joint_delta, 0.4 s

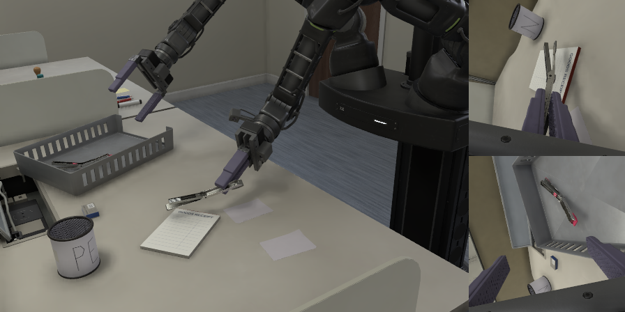R joints 50 32 30 100 62 12 155, 684 -349 162, 79 26 -56, -53 -17 -83, 110. L joints -27 63 1 107 59 -68 72, 623 35 60, 85 32 -43, -32 -34 -89, 9. Torso joints 516. Camera 1040 805 517, -46 -79 -41, -85 52 -5

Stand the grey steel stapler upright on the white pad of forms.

L499507500479527495473491
